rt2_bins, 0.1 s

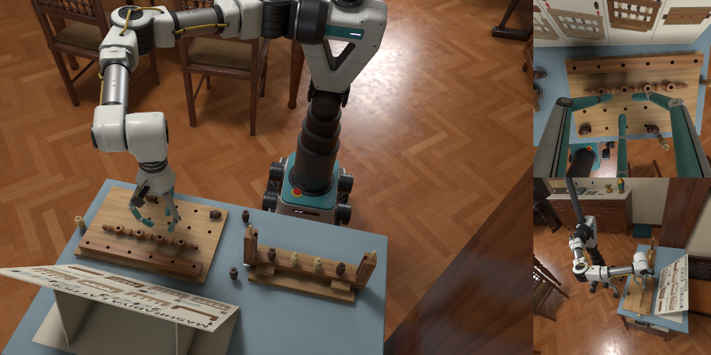R 627 -366 885, 7 -3 -100, -58 -82 -1, 44, tips 0 -28 200, 24 14 199, -24 14 200. Base. Camera 1143 -53 1758, -63 -8 -77, -18 98 5

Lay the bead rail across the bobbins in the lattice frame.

0 130 127 125 129 128 130 191 128 128 128 128 128 128 128 128 128 128 128 128
